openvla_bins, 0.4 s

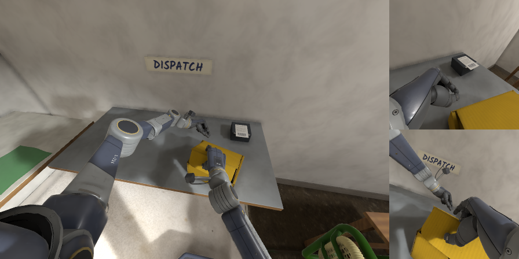R 49 123 623, -23 19 96, 23 -94 24, 35, tips 15 12 124, 15 81 125, 7 44 74, -10 40 66, -21 39 60. L 78 29 802, 60 76 22, -50 58 -64, 0, tips 14 -39 125, 17 -50 125, 6 -43 73, -10 -40 66, -22 -39 59. Base. Head 10 42. Camera 687, 0 -74 -67

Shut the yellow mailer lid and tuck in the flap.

128 128 128 128 128 128 84 127 129 128 128 128 128 128 128 128 128 128 128 128 128 128 139 149 129 128 131 131 0 128 128 128 128 129 128 128 128 128 128 128 128 128 128 128 128 128 128 128 128
